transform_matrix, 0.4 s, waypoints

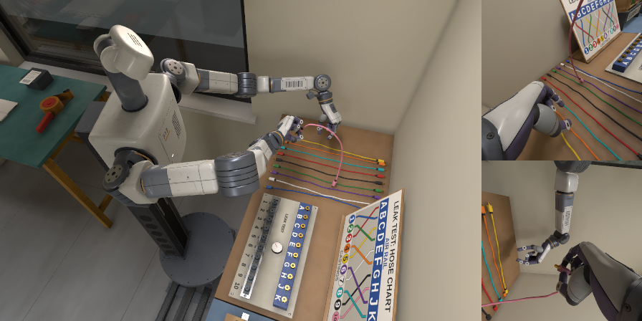R 557 158 292, 82 28 -51, -17 95 25, 0, tips 15 37 102, 19 59 109, 6 45 62, -10 43 56, -22 42 50. L 660 301 115, -22 -30 -93, -80 60 0, 17, tips 15 -25 125, 15 -69 126, 7 -44 74, -10 -40 66, -21 -39 59. Base. Camera 504 -634 1203, -14 57 -81, 99 13 -8
right matrix: -0.552 -0.167 0.817 0.557 0.123 0.953 0.278 0.158 -0.824 0.254 -0.506 0.292; gripper: 0.000; thumb: 0.015 0.037 0.102; index: 0.019 0.059 0.109; middle: 0.006 0.045 0.062; ring: -0.010 0.043 0.056; little: -0.022 0.042 0.050
left matrix: -0.558 -0.799 -0.224 0.660 -0.739 0.601 -0.303 0.301 0.377 -0.004 -0.926 0.115; gripper: 0.017; thumb: 0.015 -0.025 0.125; index: 0.015 -0.069 0.126; middle: 0.007 -0.044 0.074; ring: -0.010 -0.040 0.066; little: -0.021 -0.039 0.059
base: 0.000 0.000 0.000

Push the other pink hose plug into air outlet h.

right matrix: -0.435 -0.196 0.879 0.507 0.090 0.962 0.259 0.168 -0.896 0.191 -0.401 0.278; thumb: 0.017 0.046 0.099; index: 0.021 0.046 0.101; middle: 0.006 0.045 0.063; ring: -0.010 0.044 0.055; little: -0.022 0.042 0.051
left matrix: -0.558 -0.799 -0.225 0.661 -0.739 0.601 -0.303 0.301 0.377 -0.003 -0.926 0.115; middle: 0.007 -0.043 0.074; ring: -0.010 -0.040 0.065
